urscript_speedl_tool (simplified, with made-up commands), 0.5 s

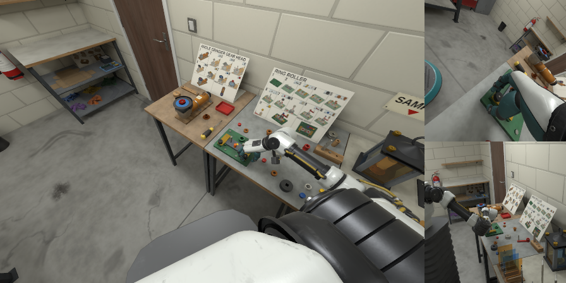R 177 647 395, 0 100 1, -95 0 32, 34, tips 15 24 125, 23 69 125, 8 77 126, -10 41 66, -21 39 59. Base. Head -22 52. Camera 701, 0 79 62, 100 0 0

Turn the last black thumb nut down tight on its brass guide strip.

speedl(in_tool([-0.063, 0.032, 0.002, 0.00, 0.00, 0.00]), a=5)
rq_move(181)
set_thumb([0.000, 0.000, 0.000])
set_index([0.000, 0.000, 0.000])
set_middle([-0.003, -0.013, -0.002])
set_ring([0.000, 0.000, 0.000])
set_little([0.000, 0.000, 0.000])
set_base([0.000, 0.000, 0.000])
set_head([0.00, 0.00])
